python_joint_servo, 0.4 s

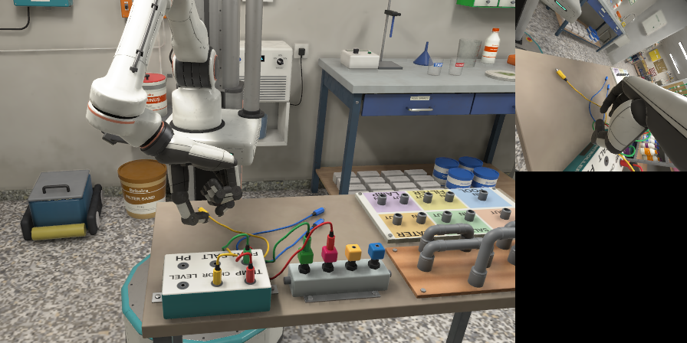R joints 0 37 85 -111 -97 52, 613 152 79, 20 27 -94, -73 69 4, 7, tips 24 47 154, 25 87 157, 9 62 105, -14 57 93, -30 55 85. Torso joints 527. Base. Camera 1348 288 547, -90 -7 -43, -9 100 3
arm.servo_j([-0.007, 0.648, 1.492, -1.934, -1.690, 0.906])
arm.gripper.move(0.007)
arm.move_thumb(0.024, 0.047, 0.154)
arm.move_index(0.025, 0.087, 0.157)
arm.move_middle(0.009, 0.062, 0.105)
arm.move_ring(-0.014, 0.057, 0.093)
arm.move_little(-0.030, 0.055, 0.085)
torso.move(0.527)
base.move(0.000, 0.000, 0.000)

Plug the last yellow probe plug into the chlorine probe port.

arm.servo_j([-0.099, 0.645, 1.487, -2.068, -1.777, 1.230])
arm.gripper.move(0.006)
arm.move_thumb(0.024, 0.046, 0.155)
arm.move_little(-0.030, 0.056, 0.084)
